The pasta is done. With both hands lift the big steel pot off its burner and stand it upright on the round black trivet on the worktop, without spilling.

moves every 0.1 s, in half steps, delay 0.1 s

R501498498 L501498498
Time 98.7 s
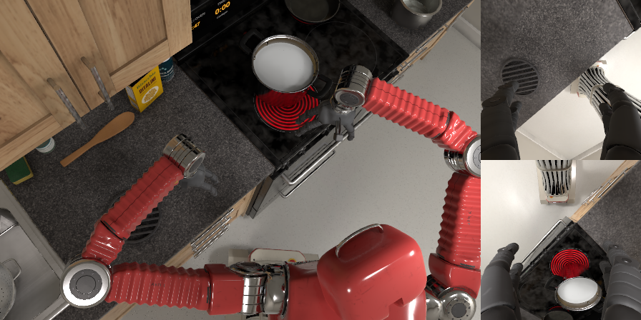C569 R579751368500600500400500505126t518426647i518574647m482574647r482426647e653705333 L485769330500600500600500494126t518574647i518426647m482426647r482574647e437721264

R503498504501502503500t500504500i500496500m500496500r500504500 L501498503501500498500t500496500i500504500m500504500r500496500
R506498510503504504500t500507500i500493500m500493500r500507500 L502500508502498492500t500493500i500507500m500507500r500493500
R513500523504506509500t500510500i500490500m500490500r500510500 L504502518503494486500t500490500i500510500m500510500r500490500
R519504537509510514500t500510500i500490500m500490500r500510500 L505506525503492481500t500490500i500510500m500510500r500490500
R526512553512516520500t500509500i500490500m500490500r500510500 L509508539505492473500t500491500i500511500m500511500r500489500
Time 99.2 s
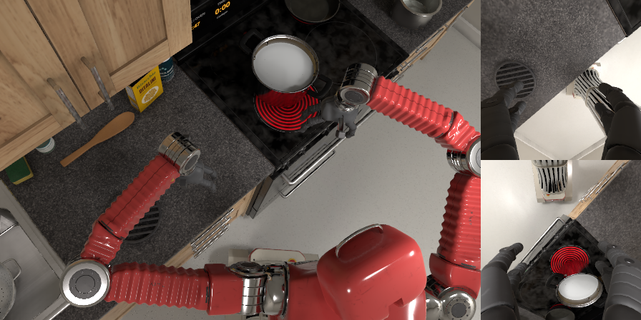C569 R581751371495600502401495509114t518435647i518565647m482565647r482435647e655706333 L486769332507600502600493497114t518565647i518435647m482435647r482565647e437723264

R533522565515520526500t500507500i500489500m500489500r500511500 L513510552507488465500t500493500i500511500m500511500r500489500
R538534577517524532500t500505500i500489500m500489500r500511500e572538497 L515512569509484457500t500495500i500511500m500511500r500489500
R539546580519524533500t500505500i500489500m500489500r500511500 L517516586510482451500t500495500i500511500m500511500r500489500
R540556578519524533500t500506500i500489500m500489500r500511500 L519518596511482449500t500494500i500511500m500511500r500489500
R536564573519524533500t500507500i500489500m500489500r500511500 L521516597510482451500t500493500i500511500m500511500r500489500
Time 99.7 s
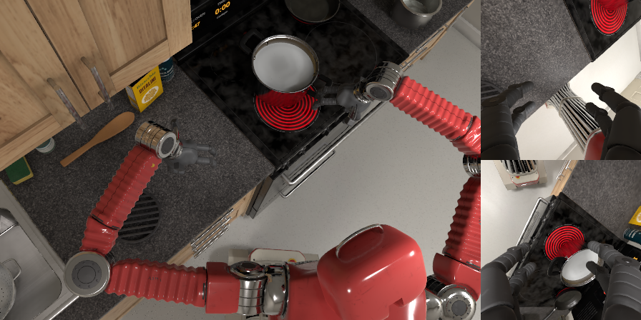C569 R590760391472594520409468525087t518446647i518549647m482549647r482451647e671715333 L490773350541590511590458508087t518554647i518451647m482451647r482549647e435735269

R534568572519526533500t500508500i500489500m500489500r500511500 L523516601510482456500t500492500i500511500m500511500r500489500
R532570567519526533500t500509500i500490500m500490500r500510500e553560490 L528514601509484462500t500491500i500505500m500505500r500495500
R528570562519524533500t500509500i500495500m500495500r500505500 L530516597507486465500t500491500i500505500m500505500r500495500
R525568556519524533500t500509500i500497500m500497500r500503500 L532516597507484470500t500491500i500504500m500504500r500496500
R520568552519526533500t500504500 L536518598506484472500t500496500
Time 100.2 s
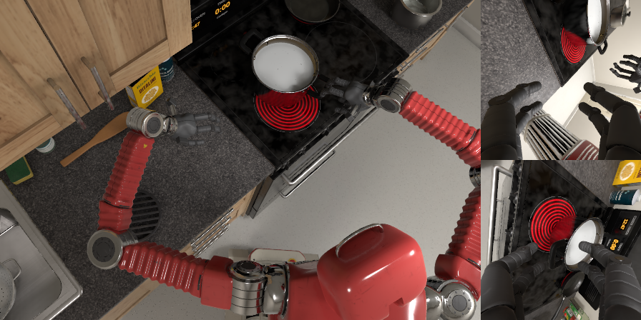C569 R597779410454578542430439536061t518459647i518536647m482536647r482464647e685731331 L498777377569568524567427515063t518542647i518462647m482462647r482538647e440762285

R516562547521526534500t500505500 L539516598506486476500t500495500
R512554538520524531500t500502499i500496499m500496499r500504499 L541516594506486480500t500497499i500504499m500504499r500496499
R507546529520524531500t500507499i500490498m500490498r500510498 L543514593504486484500t500492499i500512498m500512498r500488498
R502532522516522529500t500501500i500499500m500499500r500501500 L545512594505486487500t500498500i500500499m500500499r500500499
R499520515512518524500t500501500i500503500m500503500r500497500 L548512593506486492500i500497500m500497500r500503500
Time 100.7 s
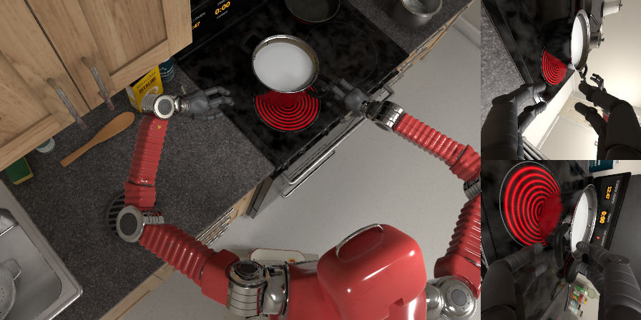C569 R600793422447554565459416537048t518466646i518530646m482530646r482470646e692749328 L509782404578552535549415519046t518533646i518471646m482471646r482529646e453777304

R498510508511512517500i500505501m500505501 L548510593507484495500i500494501m500494501r500506501
R499502502508508511500r500497500 L547506591508484498500
R500498500504506505500 L545502585509486500500
L537498574508488502500
R498498499502500501500 L526494557507490504500
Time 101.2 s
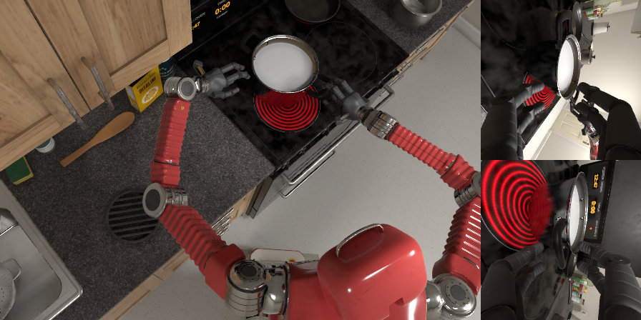C569 R600795424447544573472410534052t518466646i518534647m482534647r482466646e692762326 L522784428575547547543412519052t518534647i518466647m482466647r482534647e468779321

L517494536507492504500
L508494518
L502496505502496501500
R501496498
hold
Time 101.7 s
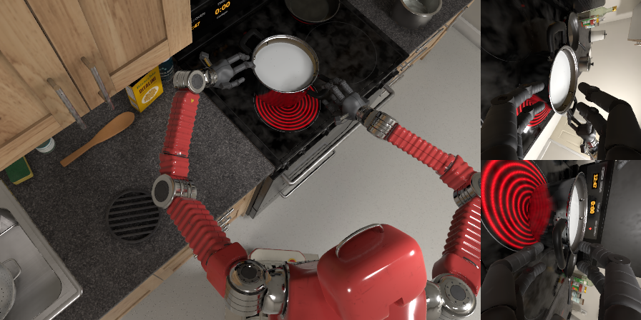C569 R600795424447543573473410534052t518466646i518534647m482534647r482466646e692762326 L525784436572546552544412519052t518534647i518466647m482466647r482534647e474778326

hold
hold
R499496497
R498494495 L499494497
hold
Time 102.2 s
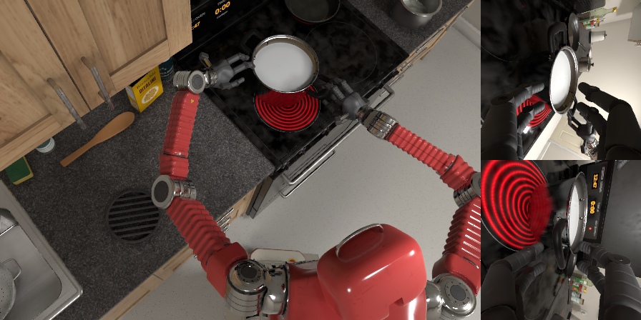C569 R600795424447543573473410534052t518466646i518534647m482534647r482466646e692762326 L525784436572547552544412519052t518534647i518466647m482466647r482534647e474778326

hold
hold
R498498504t500502500i500498500m500498500r500502500
R494500511t500505500i500495500m500495500r500505500
R488504518500498500500i500495500m500495500
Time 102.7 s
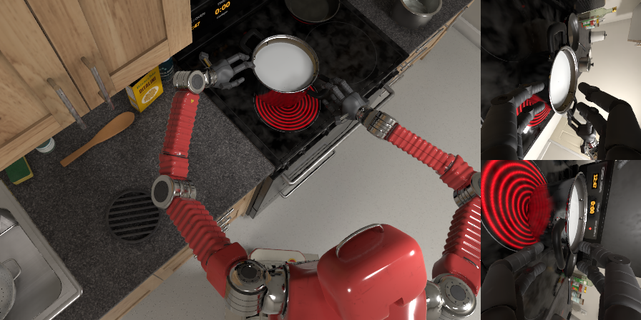C569 R600795424447543573473410534051t518467646i518533647m482533647r482466646e692762326 L525784436572547552544412519052t518534647i518466647m482466647r482534647e474778326

R483508523t500505500i500495500m500495500r500505500
R482510525500498500500i500495499m500495499r500505500
R482510522t500509498i500486496m500486496r500513497
R486508518t500502500i500497500m500497500r500502500
R490506510t500504501i500497501m500497501r500502501
